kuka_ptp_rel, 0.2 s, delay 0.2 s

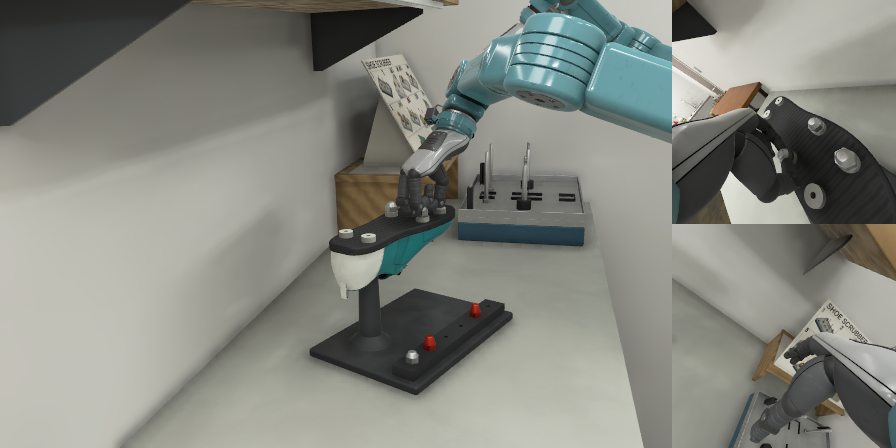R joints 118 41 -72 99 78 -98 55, 532 -195 353, 0 0 -100, 100 0 0, 96, tips 15 -12 123, 21 106 124, 4 106 125. L joints 125 27 -113 94 84 -103 130, 543 224 196, 0 0 -100, -32 -95 0, 6, tips 18 -31 106, 18 -61 107, 7 -43 71. Torso joints 274. Base. Camera 197 1125 470, 47 -84 -28, -88 -48 -5

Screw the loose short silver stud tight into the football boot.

R: PTP_REL {A1 -0.10, A2 -0.01, A3 -0.05, A4 0.08, A5 -0.06, A6 0.06, A7 0.08}
L: PTP_REL {A1 1.85, A2 5.24, A3 -0.69, A4 7.88, A5 -5.79, A6 7.47, A7 -11.61}
L: GRIP(0.0)
L: SET_middle({middle_x 0.0, middle_y -0.1, middle_z -2.6})
SET_torso({t1 0.8})
